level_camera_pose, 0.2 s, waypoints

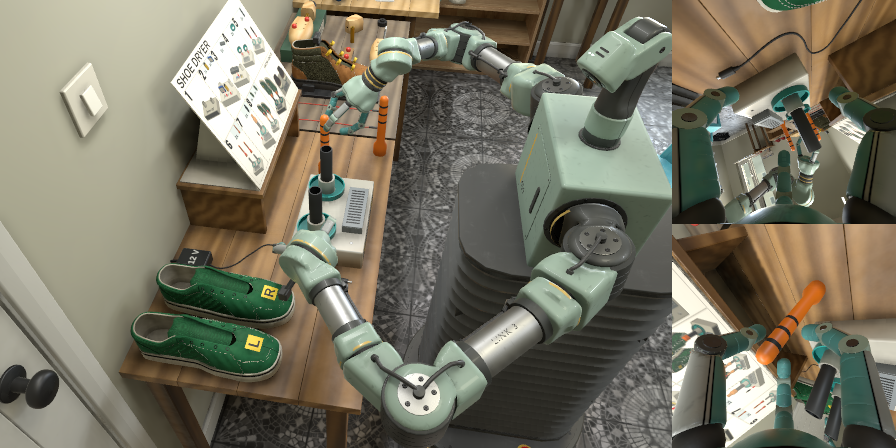R 0 785 1086, -59 81 2, 36 29 -88, 47, tips 0 -32 147, 27 16 147, -27 16 146. L -43 812 687, -1 70 71, -100 -5 3, 111, tips 0 64 147, 55 -32 147, -55 -32 147. Base. Camera 951, 1 73 68, 100 -1 0
R500696522441581502536529412047t500500500i500500500m500500500 L489703422499570571400495503111t500500500i500500500m500500500 B500500500

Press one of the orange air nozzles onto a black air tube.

R498702522441581503536529411048 L489703422499571571400495503111
